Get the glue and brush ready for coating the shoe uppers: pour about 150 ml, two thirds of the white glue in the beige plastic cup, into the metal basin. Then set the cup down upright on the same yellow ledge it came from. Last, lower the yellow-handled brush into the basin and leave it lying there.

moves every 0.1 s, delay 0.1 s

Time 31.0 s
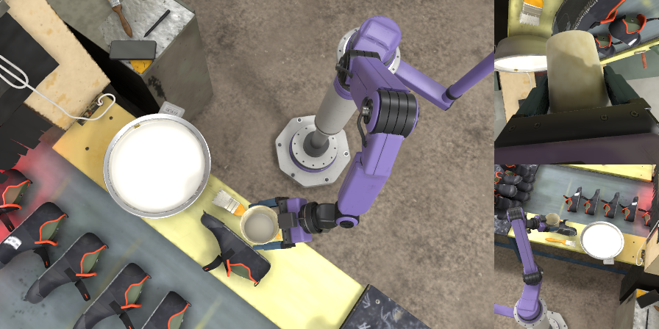C576 R500733266417554490512500401083e551642304

R543498464500484500500
R543500463500484500500
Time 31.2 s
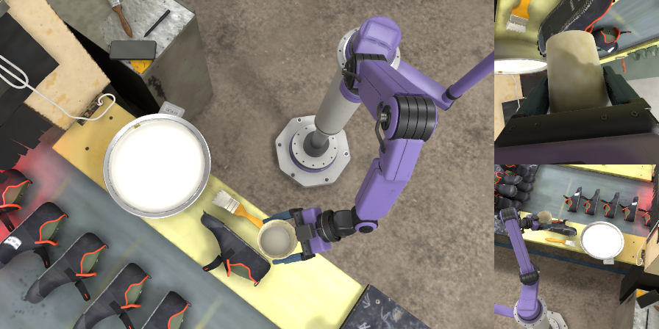C576 R510732258418554480524500403083e558642302

R543504463500484500500
R542510465500484500500
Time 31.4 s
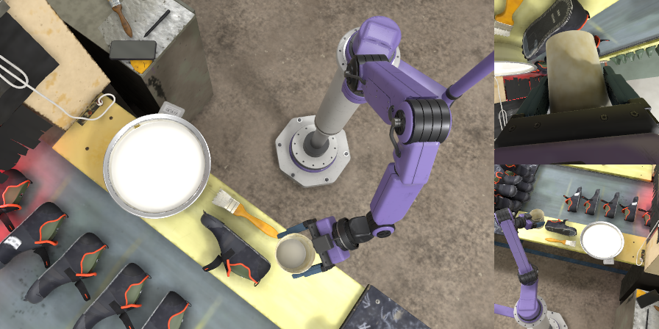C576 R519732250422554470536500407083e563643301

R536522471500485499500
R528533477500485499500
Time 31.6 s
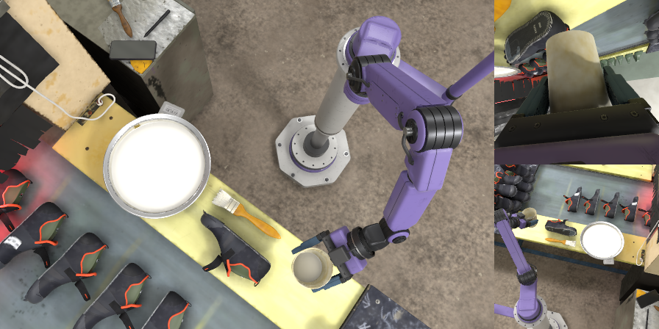C576 R529734242426554460547500412083e568645298

R518539485500486500500
R509539492500489500500
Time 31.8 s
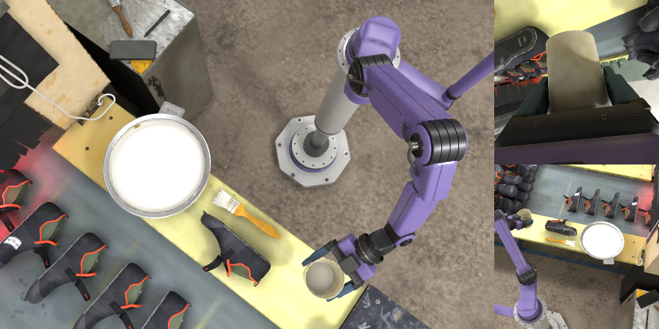C576 R535741236431554452557500418083e570650294

R504535496500493499500
R501531500
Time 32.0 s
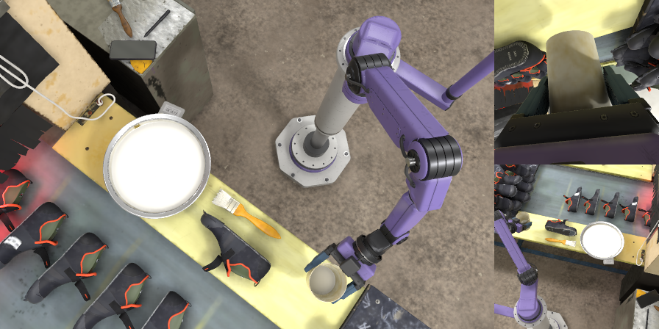C576 R538750234435554446564500423083e571656289

R500526501
R499521500
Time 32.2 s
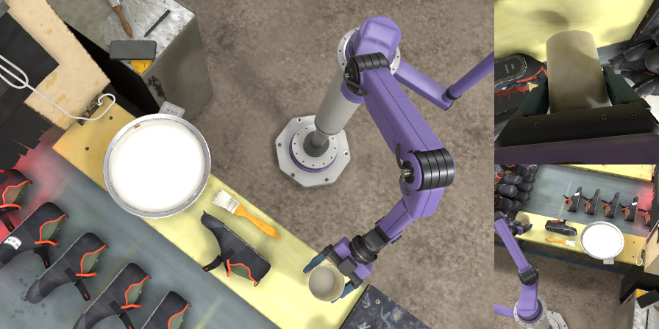C576 R538757234437555445566500425083e571662286

R499515500
R500510501500500500511
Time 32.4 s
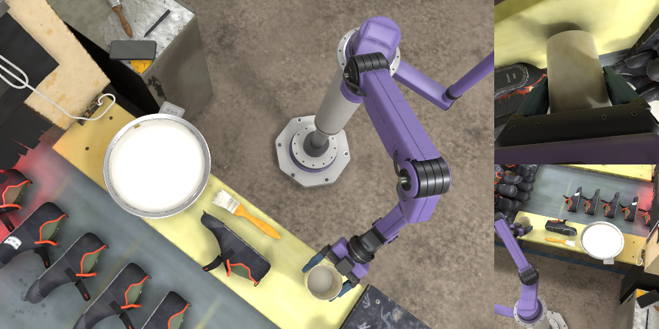C576 R538762234437555445566500425083e571666284

R500505501
hold
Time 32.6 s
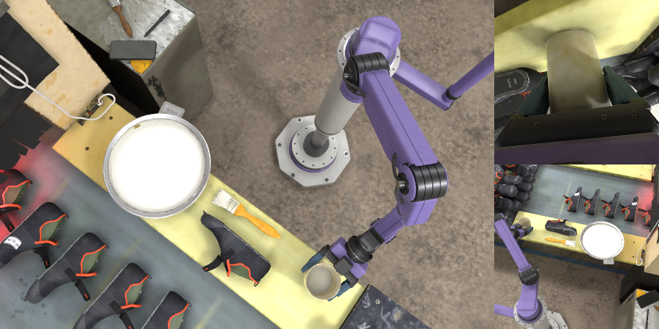C576 R538765234437555445566500425083e571668283

hold
hold
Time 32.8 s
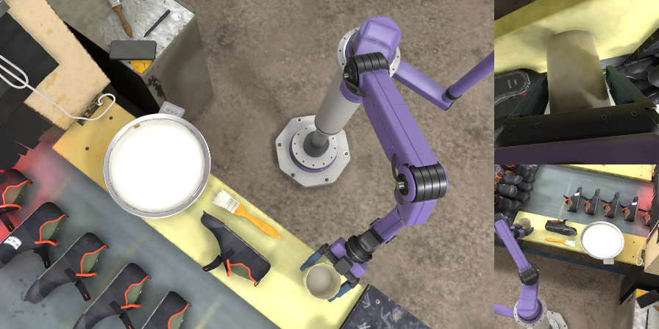C576 R538765234437554445566500425094e571669283

hold
R507492505
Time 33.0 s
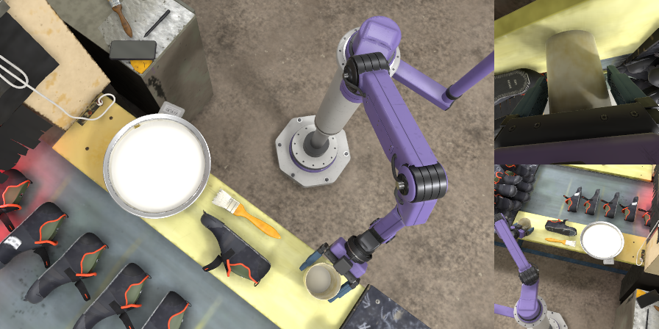C576 R538765234437555445566500425094e571669283

R514483512
R520477517
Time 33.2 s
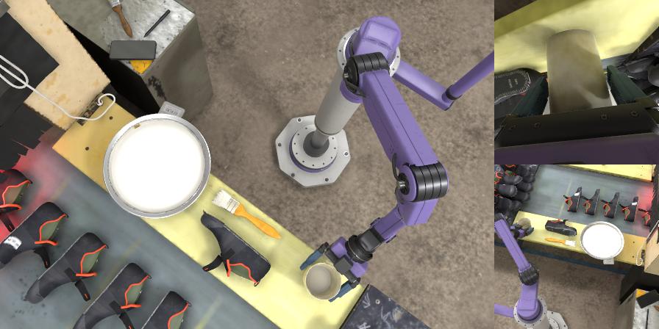C576 R539764235437555445566500425094e572667284

R521473520501501499500
R521473522504506493500
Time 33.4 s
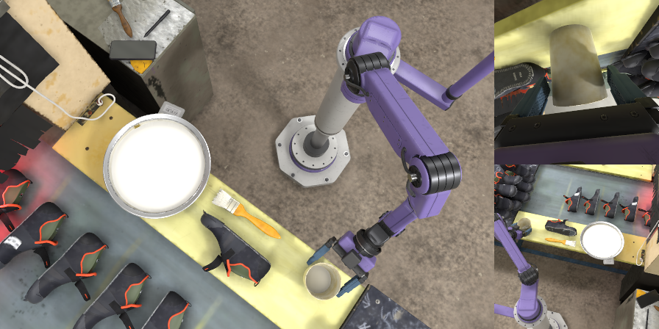C576 R543758239437555445566500425094e575662287

R517476525507511486500
R504481528508514482500
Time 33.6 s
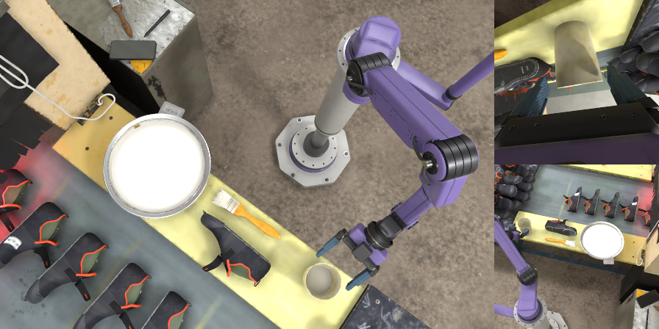C576 R548752244438559448563499422094e578654292

R489487529508515480500
R476494525508515479500
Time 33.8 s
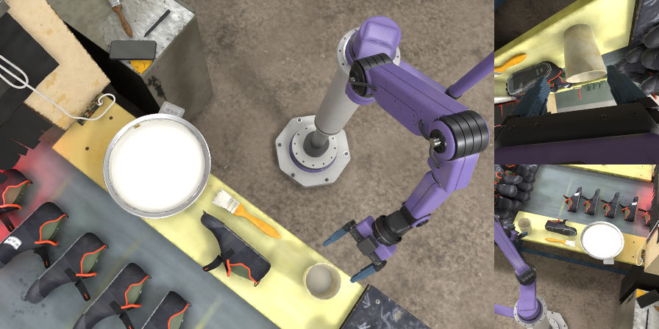C576 R550748250442570458554495416094e576645299

R468500521507515479492
R468502518506514482500
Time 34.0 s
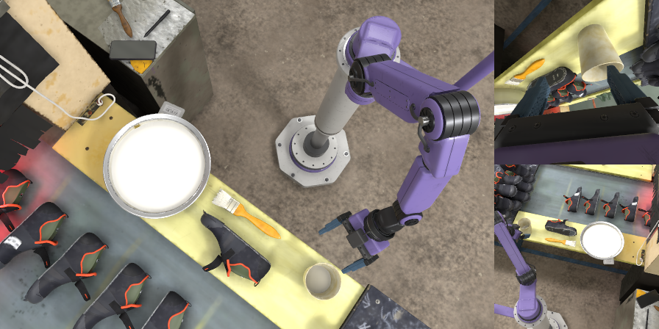C576 R545746256450581469544493410094e569640304

R471502516505512484500
R474501514504511485500
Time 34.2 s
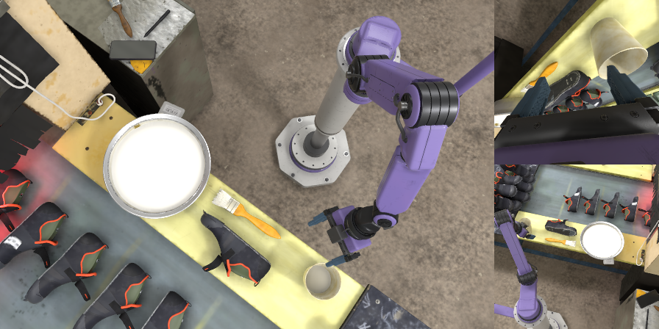C576 R538747260459589478532491406094e562638307

R473501514503512485500
R473501514503512485492
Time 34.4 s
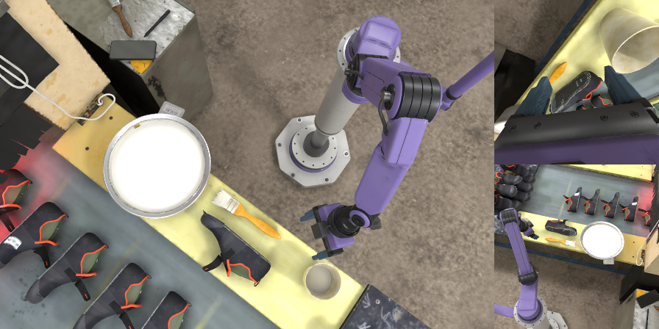C576 R532747263469593484523491403086e555637309

R471501515503512485500
R468501517503513483492
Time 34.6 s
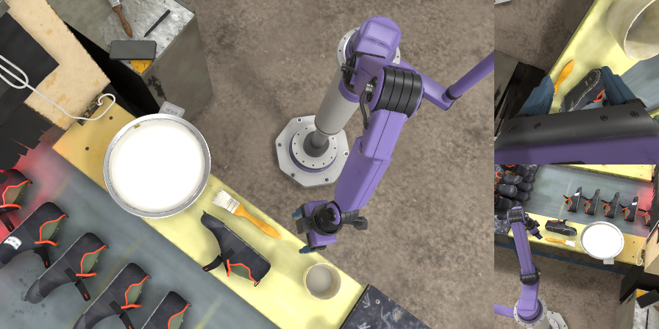C576 R526747266478597488512491401078e548637311

R465501518502515481500
R463502518501516481492
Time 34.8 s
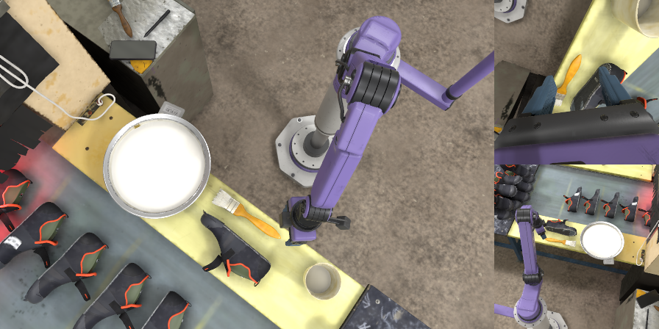C576 R518747270490599492501492400070e540637313

R461506519500517481500
R461514518498518481494
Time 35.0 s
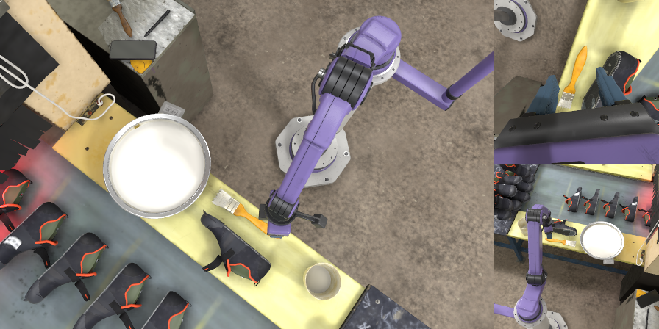C576 R510747274503600493487493401062e530639316

R464523516497519482500
R471532512497518484500
